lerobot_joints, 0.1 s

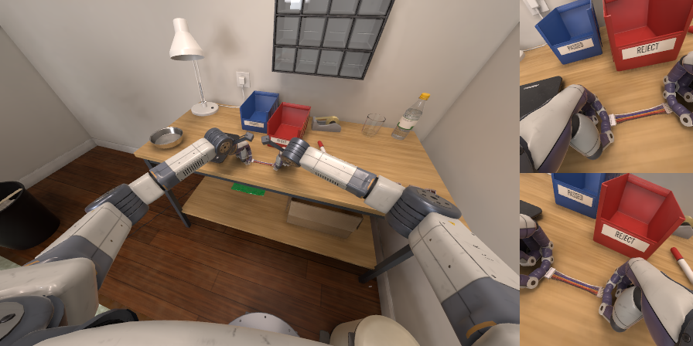R joints 68 16 -78 78 36 -63 84, 674 24 735, 6 34 -94, 98 -19 0, 0, tips 17 41 105, 19 51 106, 7 44 65, -10 42 58, -22 41 53. L joints 55 33 -54 81 49 -57 49, 690 136 735, 2 -38 -93, -100 -4 0, 0, tips 17 -40 105, 19 -51 107, 7 -44 68, -10 -41 61, -21 -40 55. Torso joints 534. Head 8 46. Camera 128 12 1247, 69 10 -71, 15 -99 0
{"right_j1.pos": 67.9, "right_j2.pos": 16.4, "right_j3.pos": -77.7, "right_j4.pos": 78.3, "right_j5.pos": 36.5, "right_j6.pos": -63.4, "right_j7.pos": 84.4, "right_grip.pos": 0, "right_thumb_x.pos": 17.4, "right_thumb_y.pos": 41.1, "right_thumb_z.pos": 104.9, "right_index_x.pos": 19.4, "right_index_y.pos": 51.0, "right_index_z.pos": 106.1, "right_middle_x.pos": 6.6, "right_middle_y.pos": 44.3, "right_middle_z.pos": 65.1, "right_ring_x.pos": -10.0, "right_ring_y.pos": 41.9, "right_ring_z.pos": 58.1, "right_little_x.pos": -21.5, "right_little_y.pos": 41.0, "right_little_z.pos": 52.7, "left_j1.pos": 54.7, "left_j2.pos": 32.9, "left_j3.pos": -54.5, "left_j4.pos": 81.1, "left_j5.pos": 48.8, "left_j6.pos": -56.9, "left_j7.pos": 48.7, "left_grip.pos": 0, "left_thumb_x.pos": 17.3, "left_thumb_y.pos": -40.0, "left_thumb_z.pos": 105.2, "left_index_x.pos": 19.4, "left_index_y.pos": -50.7, "left_index_z.pos": 106.6, "left_middle_x.pos": 6.6, "left_middle_y.pos": -43.7, "left_middle_z.pos": 68.1, "left_ring_x.pos": -9.9, "left_ring_y.pos": -41.4, "left_ring_z.pos": 60.6, "left_little_x.pos": -21.5, "left_little_y.pos": -40.2, "left_little_z.pos": 54.8, "t1.pos": 534.1, "pan.pos": 8.4, "tilt.pos": 45.6}

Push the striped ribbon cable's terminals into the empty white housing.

{"right_j1.pos": 67.7, "right_j2.pos": 15.3, "right_j3.pos": -77.9, "right_j4.pos": 77.0, "right_j5.pos": 36.1, "right_j6.pos": -63.0, "right_j7.pos": 84.5, "right_grip.pos": 0, "right_thumb_x.pos": 21.3, "right_thumb_y.pos": 62.2, "right_thumb_z.pos": 89.8, "right_index_x.pos": 24.5, "right_index_y.pos": 30.9, "right_index_z.pos": 90.9, "right_middle_x.pos": 6.6, "right_middle_y.pos": 45.3, "right_middle_z.pos": 63.1, "right_ring_x.pos": -10.0, "right_ring_y.pos": 42.1, "right_ring_z.pos": 56.9, "right_little_x.pos": -21.5, "right_little_y.pos": 42.0, "right_little_z.pos": 50.7, "left_j1.pos": 54.7, "left_j2.pos": 32.0, "left_j3.pos": -54.7, "left_j4.pos": 80.6, "left_j5.pos": 48.4, "left_j6.pos": -56.7, "left_j7.pos": 49.0, "left_grip.pos": 0, "left_thumb_x.pos": 19.2, "left_thumb_y.pos": -50.8, "left_thumb_z.pos": 100.3, "left_index_x.pos": 21.3, "left_index_y.pos": -41.1, "left_index_z.pos": 101.1, "left_middle_x.pos": 6.6, "left_middle_y.pos": -43.4, "left_middle_z.pos": 65.6, "left_ring_x.pos": -9.9, "left_ring_y.pos": -42.4, "left_ring_z.pos": 57.8, "left_little_x.pos": -21.4, "left_little_y.pos": -40.9, "left_little_z.pos": 53.0, "t1.pos": 533.8, "pan.pos": 8.4, "tilt.pos": 45.6}
